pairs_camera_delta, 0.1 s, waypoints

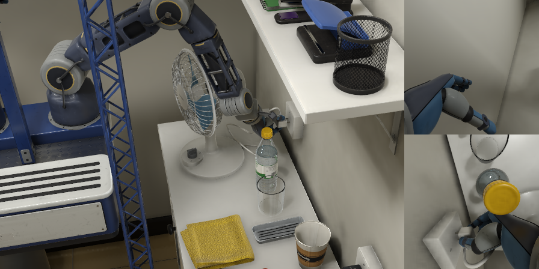R 231 -34 1798, 79 -22 57, -17 82 54, 9, tips 13 24 104, 13 54 105, 6 37 53, -8 37 47. L -624 -388 1879, 100 9 3, -6 88 -48, 81, tips 13 10 103, 18 -89 104, 3 -89 105, -11 -90 102. Camera 1255, -6 -79 -61

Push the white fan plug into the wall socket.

R: position x=+11 y=-2 z=+3 rotation rx=+0.4 ry=+0.7 rz=-0.9 grip=-9 thumb thumb_x=+4 thumb_y=+30 thumb_z=-13 index index_x=+6 index_y=-30 index_z=-14 middle middle_x=+0 middle_y=+0 middle_z=+1 ring ring_x=+0 ring_y=-1 ring_z=+0 | L: position x=+1 y=+0 z=+0
